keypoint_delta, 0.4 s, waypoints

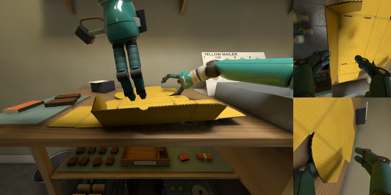R 117 113 557, -68 45 57, -35 -89 28, 63, tips 0 -41 146, 12 39 146, -12 39 146. L -21 41 234, 18 95 25, -2 -25 97, 64, tips 0 41 146, 12 -40 147, -12 -40 147. Base. Head 0 17. Camera 168, 0 30 96, 100 0 0

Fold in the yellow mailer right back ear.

R501500501498496500501504498t500500500i500501500m500501500 L486495559476514484473500472t500499500i500500500m500500500 B501500500
